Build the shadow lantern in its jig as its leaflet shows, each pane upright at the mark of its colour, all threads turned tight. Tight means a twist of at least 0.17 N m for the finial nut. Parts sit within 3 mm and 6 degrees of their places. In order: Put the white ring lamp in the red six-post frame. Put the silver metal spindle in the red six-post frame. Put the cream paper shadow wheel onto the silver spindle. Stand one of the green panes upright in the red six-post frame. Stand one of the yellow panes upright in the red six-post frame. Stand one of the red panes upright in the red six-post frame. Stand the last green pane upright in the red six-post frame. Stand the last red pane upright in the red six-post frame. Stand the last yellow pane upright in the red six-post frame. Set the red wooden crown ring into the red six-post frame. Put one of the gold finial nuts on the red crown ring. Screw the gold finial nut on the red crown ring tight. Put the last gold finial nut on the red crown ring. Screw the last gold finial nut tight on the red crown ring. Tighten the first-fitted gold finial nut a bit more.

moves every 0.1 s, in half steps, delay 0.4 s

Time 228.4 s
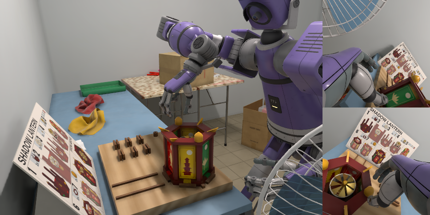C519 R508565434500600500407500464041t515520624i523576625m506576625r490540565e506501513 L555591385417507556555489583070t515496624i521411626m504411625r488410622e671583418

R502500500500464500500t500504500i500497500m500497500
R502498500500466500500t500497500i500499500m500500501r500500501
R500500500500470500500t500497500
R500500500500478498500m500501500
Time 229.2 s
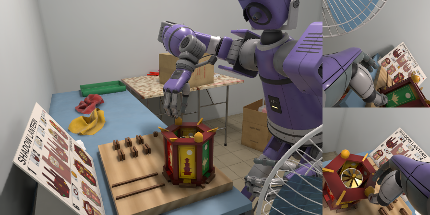C519 R509565434500600500435500424032t515524624i524571625m506571625r490540566e507506526 L555591385417507556555489583070t515496624i521411626m504411625r488410622e671584418

R500522500
R502522500
R502518500
R500512500
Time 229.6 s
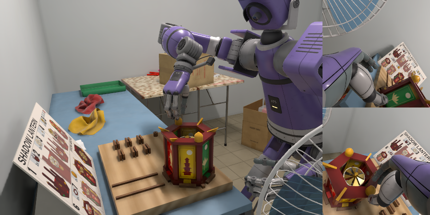C519 R509567434501600500440501420034t515522624i524571625m506571625r490540566e507507527 L555591385417507556555489583070t515496624i521411626m504411625r488410622e671584418

hold
hold
hold
R498498500t500504500i500496500m500495500
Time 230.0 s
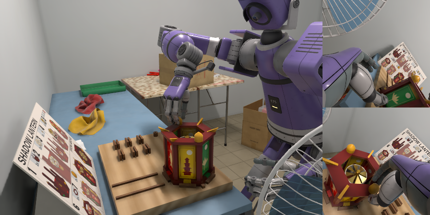C519 R509571434501600500440501420034t515522624i524571625m506571625r490540566e506510526 L555591385417507556555489583070t515496624i521411626m504411625r488410622e671584418

R498498500500500502500
R498498500t500504500i500495500m500495500
Rt500504500i500495500m500495500
Ri500495500m500495500
Rt500503500i500495500m500495500
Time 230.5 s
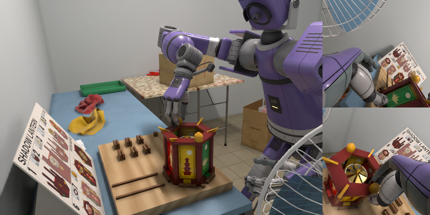C519 R508571434501600500440500420030t515524624i524569625m506569625r490540566e506510527 L555591385417507556555489583070t515496624i521411626m504411625r488410622e671584418

Rt500504500i500500499m500501500
Rt500506499i499497499m500497499
Rt501517495i499492497m500491496r500500498e502490500
Rt503526489i498485495m499485493r500500497
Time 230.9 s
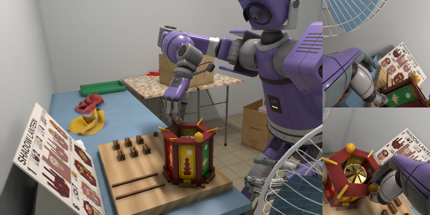C519 R508571434500600500440500420020t515528624i524563626m506563626r490540566e506510526 L555591385417507556555489583070t515496624i521411626m504411625r488410622e671584418

Rt503528489i498485495m499485493r500500497
Rt503528489i497484495m499484493r500500497
R500500500500502500500r500500497
R500500500500514500500t503528488r500500497
R500500500500528500500m500486493r500501497
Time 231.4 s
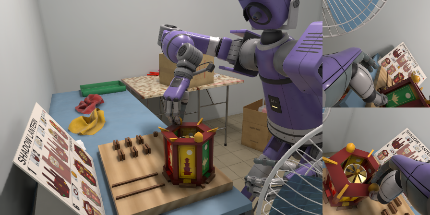C519 R508571434500600500440500420016t515531624i524562625m506562625r490540563e506509526 L555591385417507556555489583070t515496624i521411626m504411625r488410622e671583418

R500500500500538500500
R498500500500540500500t505529488m500485493r500501497
R498500500500538500500
R498500500502538500500t509529489i498487495r500501498
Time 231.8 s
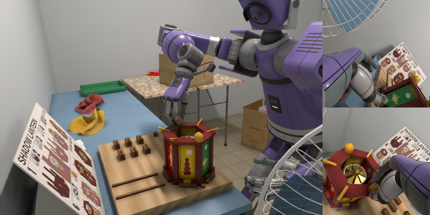C519 R508571434500600500433500426016t513531624i523561625m506562625r490541559e506508524 L555591385417507556555489583070t515496624i521411626m504411625r488410622e671583418

R498500502502540502500
R498500502502538502500
R500500502500528500500t511529488r500501500
R500500500500518500500
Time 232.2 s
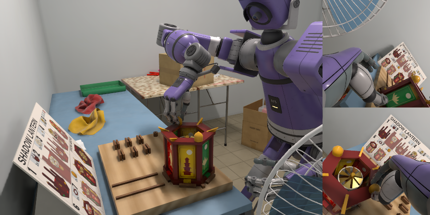C519 R508571433500600500415500447015t510531624i524559625m507563625r490542556e505507517 L555591385417507556555489583070t515496624i521411626m504411625r488410622e671583418

R500500502500514500500
R500500502502514500500t513529488m498483492
R498500502502514500500
R498500500500514500500
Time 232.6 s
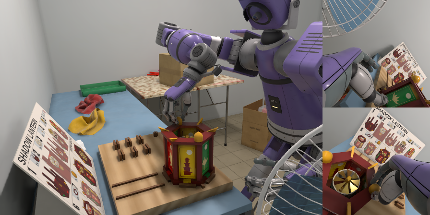C519 R508571433500600500407500463015t510531624i524559625m507563625r490543556e505507512 L555591385417507556555489583070t515496624i521411626m504411625r488410622e671583418

R500500502500514500500
R500500502500514500500t513530488m501485493
R498500500500514500500
R498500500500514500500t514529488i496486495
